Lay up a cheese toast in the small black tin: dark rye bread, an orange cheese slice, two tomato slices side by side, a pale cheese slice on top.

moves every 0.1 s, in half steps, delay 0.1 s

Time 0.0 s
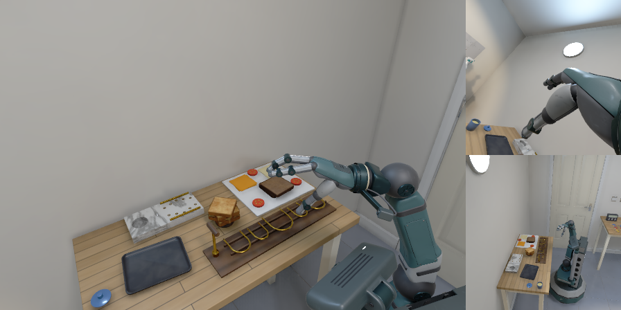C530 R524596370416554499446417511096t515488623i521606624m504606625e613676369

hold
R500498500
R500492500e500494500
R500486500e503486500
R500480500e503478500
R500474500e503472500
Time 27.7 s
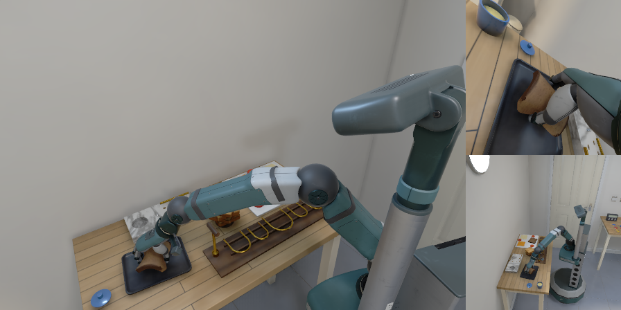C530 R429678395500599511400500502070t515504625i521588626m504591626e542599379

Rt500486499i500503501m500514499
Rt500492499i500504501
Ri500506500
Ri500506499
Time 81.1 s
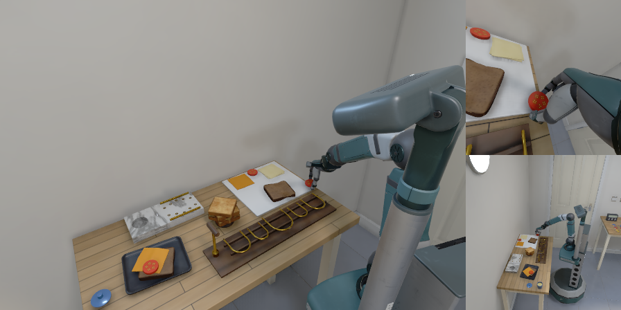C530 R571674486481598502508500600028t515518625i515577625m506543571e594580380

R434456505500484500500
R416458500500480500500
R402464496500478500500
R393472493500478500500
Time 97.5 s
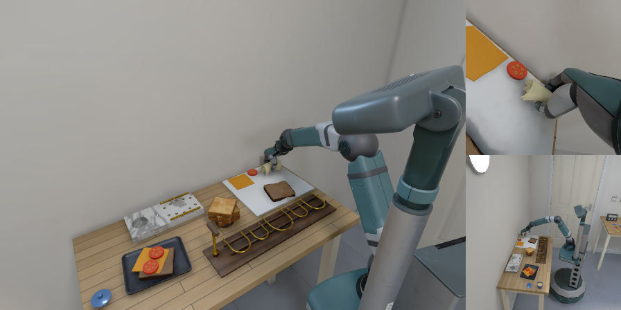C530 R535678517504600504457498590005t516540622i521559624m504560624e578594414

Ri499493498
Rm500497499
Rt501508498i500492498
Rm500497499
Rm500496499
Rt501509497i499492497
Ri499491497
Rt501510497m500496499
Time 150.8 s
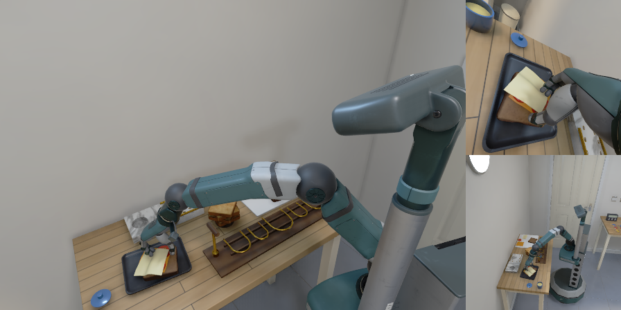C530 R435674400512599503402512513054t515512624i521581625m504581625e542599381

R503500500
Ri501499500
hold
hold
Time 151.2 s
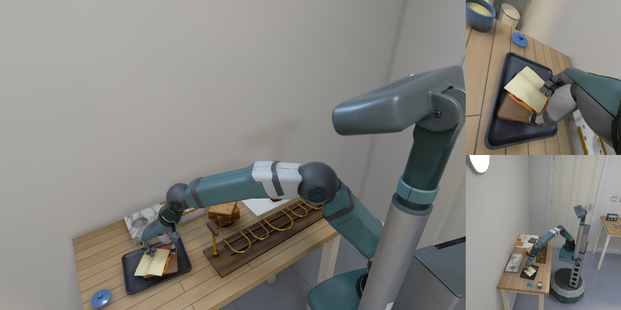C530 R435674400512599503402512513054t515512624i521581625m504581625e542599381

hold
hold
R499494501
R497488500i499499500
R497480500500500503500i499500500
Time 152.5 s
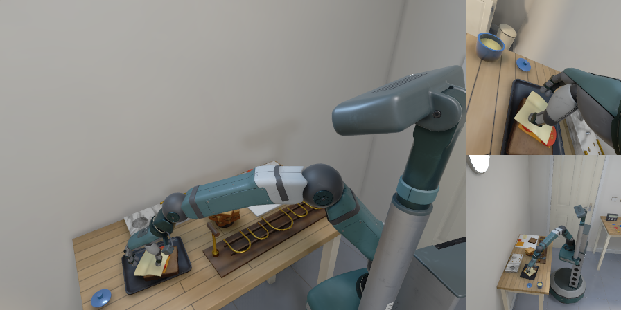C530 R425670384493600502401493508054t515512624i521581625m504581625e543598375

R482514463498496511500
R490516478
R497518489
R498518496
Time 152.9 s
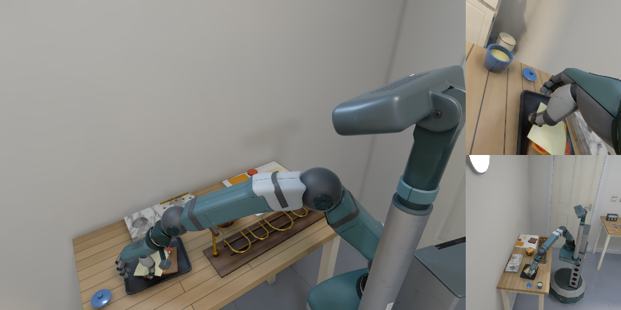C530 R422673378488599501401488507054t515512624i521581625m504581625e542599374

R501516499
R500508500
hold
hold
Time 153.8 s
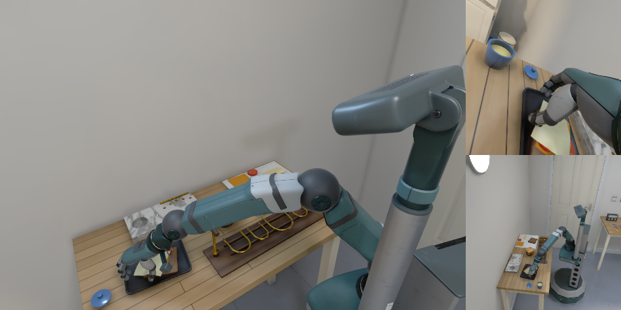C530 R422675380488599502401488507054t515512624i521581625m504581625e541599374

R502500510501500499500
R502502510
R505500510
R503500508501500501500
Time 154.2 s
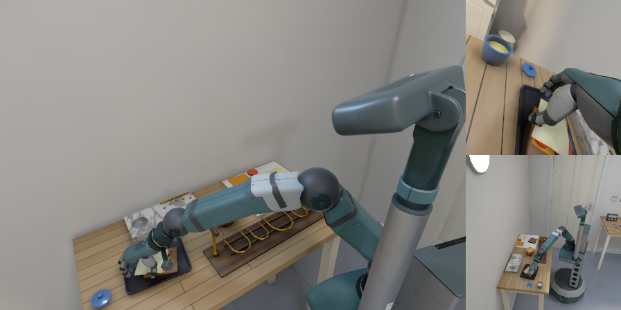C530 R423676381489599502401488507054t515512624i521581625m504581625e541599375

R503500505
hold
hold
hold
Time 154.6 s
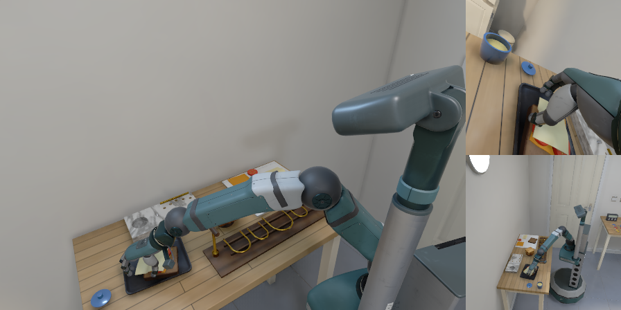C530 R423676382488599503401488507054t515512624i521581625m504581625e542599375

R499494499500500494500
R497488497498500490500
R493488499498500482500
R490492505499500475500
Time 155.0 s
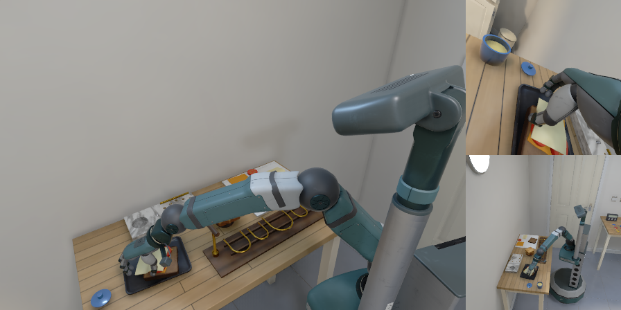C530 R423674382493600502400493507054t515512624i521581625m504581625e541600375

R491494513500500476500
R493494523502500480500
R495496533503498484500
R496500537504496487500
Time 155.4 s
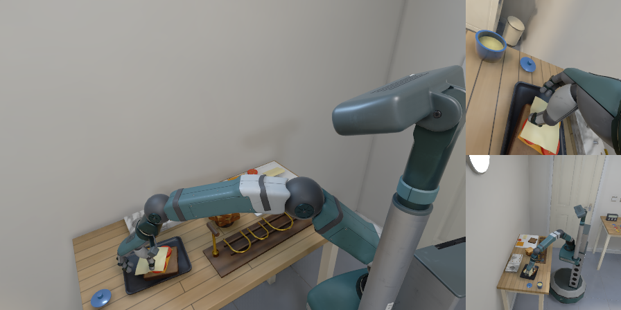C530 R422673387512599503401511506054t515512624i521581625m504581625e532608377

R501504535504496490500
R502506531502498491500
R501508523
R502508513500500497500
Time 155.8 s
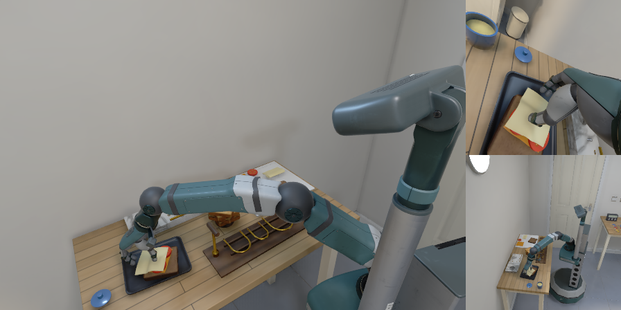C530 R422674393518598505402518505054t515512624i521581625m504581625e529612380

R506504505
R509500502
R510500501500500500500
R511500499
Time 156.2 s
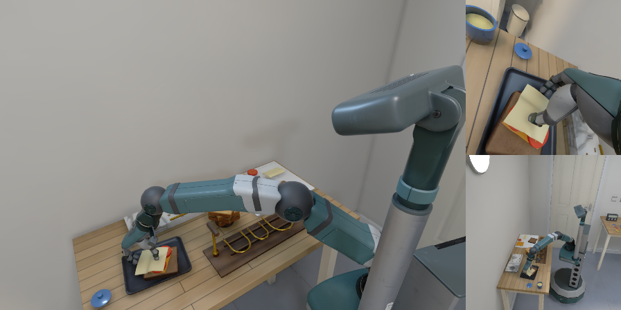C530 R423674394519598505402518505054t515512624i521581625m504581625e529612380

R511498499
R511498499
R510500501
R507500501
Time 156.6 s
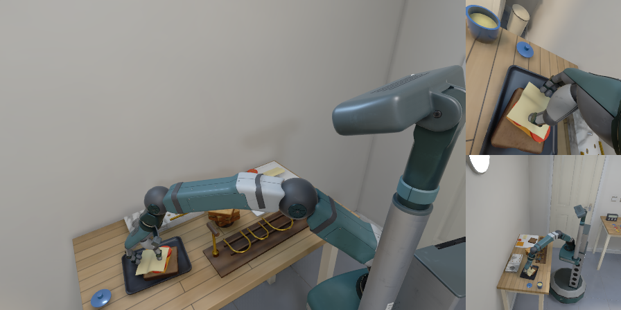C530 R426675394519598505402519505054t515512624i521581625m504581625e532609380

R506498500
hold
hold
hold
R499494501t500488500i500512500m500512500
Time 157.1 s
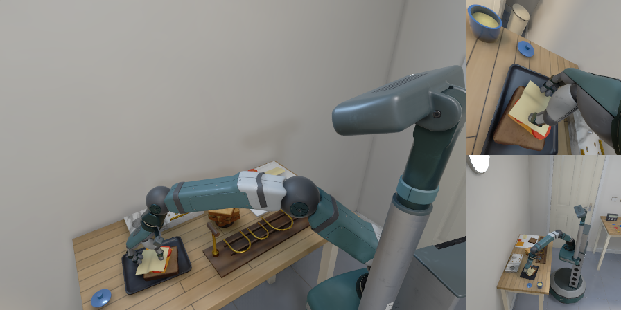C530 R426674394519598505402519505054t515512624i521581625m504581625e532608380

R499486501t500477499i500524499m500524500
R500476500500500503500t500477499i500522499m500523500
R503466497500500506500i500513498
R505452494502500510500
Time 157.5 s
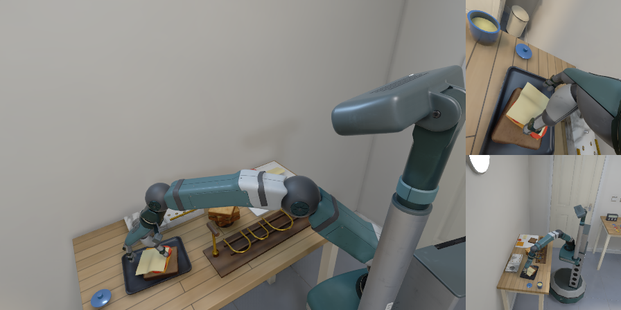C530 R426670394517598505402516505096t515489623i521605624m504605626e534607380

R507438493502500513500
R512428489501500514500
R515424486501500514500
R517424483501500511500
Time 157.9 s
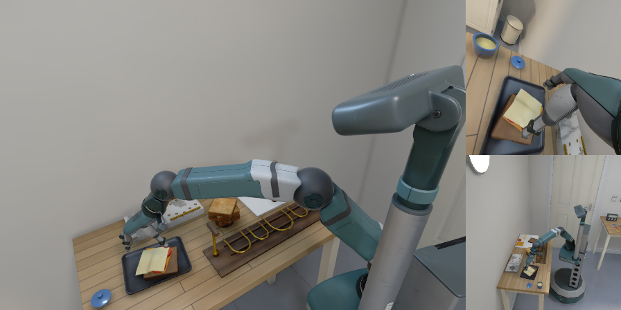C530 R428655392506600506400506505096t515488623i521604625m504606625e541599378

R519430482499500510500
R516444482499500507500
R513458485499500504500
R509474490
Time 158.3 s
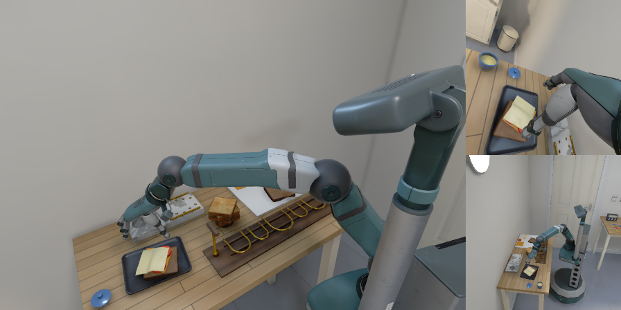C530 R431642388501600506400500505096t515488623i521604625m504606625e548594376

R507484493
R503492497
R501498499500500500500
hold
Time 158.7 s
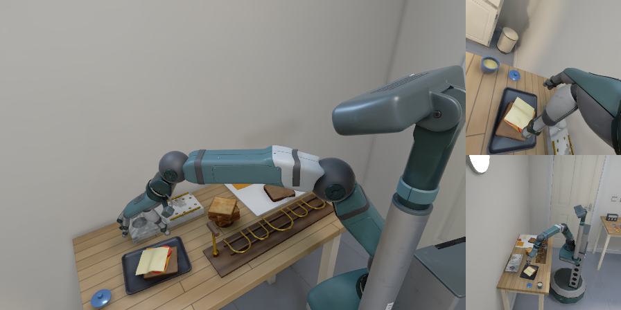C530 R432640387501600505400500505096t515488623i521604625m504606625e549594376

hold
hold
hold
hold
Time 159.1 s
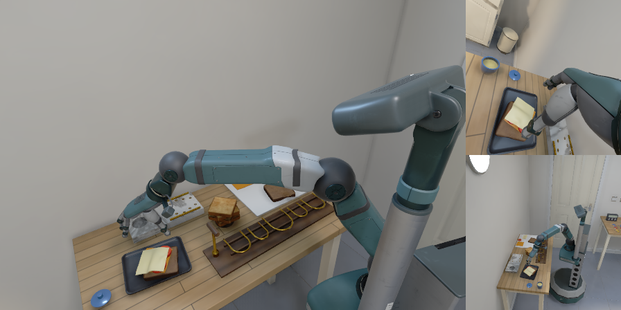C530 R432640387501600505400500505096t515488623i521604625m504606625e549594376

hold
hold
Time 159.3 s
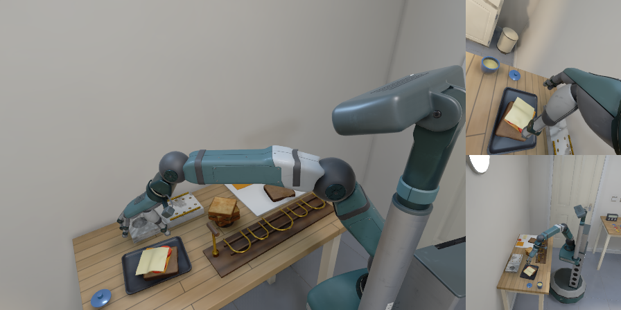C530 R432640387501600505400500505096t515488623i521604625m504606625e549594376

hold
hold
hold
hold
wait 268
done
